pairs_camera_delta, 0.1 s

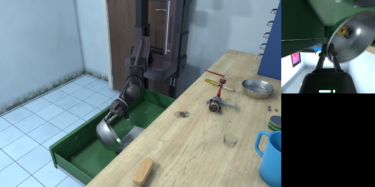R -160 135 997, -61 74 -30, 75 41 -53, 4. Camera 1395, 0 -85 -53

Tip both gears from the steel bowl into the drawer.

position x=+0 y=+3 z=+2 rotation rx=-0.3 ry=+0.0 rz=+0.0 grip=-4
